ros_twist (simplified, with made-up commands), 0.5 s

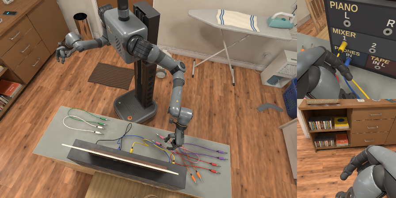R 483 -254 169, 46 30 -83, 32 -93 -16, 11, tips 17 27 124, 25 65 125, 6 44 75, -13 40 67. L 169 687 118, 52 -24 -82, -16 -97 18, 12, tips 17 -27 123, 25 -66 124, 6 -44 75, -13 -40 67. Base. Camera 456 823 1076, -32 -41 -85, -83 56 5

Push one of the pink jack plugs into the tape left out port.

right_twist: {linear: {x: 0.000, y: 0.000, z: 0.000}, angular: {x: 0.00, y: 0.00, z: 0.00}}
right_gripper: {position: 0.011}
right_thumb: {thumb_x: 0.000, thumb_y: 0.000, thumb_z: 0.000}
right_index: {index_x: 0.000, index_y: 0.000, index_z: 0.000}
right_middle: {middle_x: 0.000, middle_y: 0.000, middle_z: 0.000}
right_ring: {ring_x: 0.000, ring_y: 0.000, ring_z: 0.000}
left_twist: {linear: {x: 0.005, y: -0.026, z: -0.047}, angular: {x: 0.04, y: 0.00, z: -0.71}}
left_gripper: {position: 0.012}
left_thumb: {thumb_x: 0.000, thumb_y: 0.000, thumb_z: 0.000}
left_index: {index_x: 0.000, index_y: 0.000, index_z: 0.000}
left_middle: {middle_x: 0.000, middle_y: 0.000, middle_z: 0.000}
left_ring: {ring_x: 0.000, ring_y: 0.000, ring_z: 0.000}
cmd_vel: {linear: {x: 0.000, y: 0.000}, angular: {z: 0.000}}
